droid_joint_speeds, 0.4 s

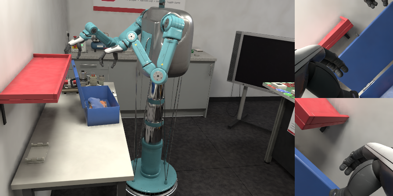R joints 40 12 -29 96 11 -85 27, 567 -136 360, 12 1 -99, 99 6 12, 44, tips 15 17 124, 21 77 125, 4 76 125. L joints 14 16 -34 140 -5 -100 32, 381 116 362, 21 -2 -98, -97 9 -21, 44, tips 15 -18 124, 21 -76 125, 4 -76 125. Torso joints 579. Base. Camera 650 1617 768, -31 -87 -37, -95 31 6

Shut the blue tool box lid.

[-0.01, 0.00, 0.00, -0.02, 0.00, 0.02, 0.00, 0.55, 0.000, 0.000, 0.000, 0.000, 0.000, 0.000, 0.000, 0.000, 0.000, 0.00, 0.00, 0.00, 0.00, 0.00, 0.00, 0.00, 0.54, 0.000, 0.000, 0.000, 0.000, 0.000, 0.000, 0.000, 0.000, 0.000, 0.000, 0.000, 0.000, 0.000]
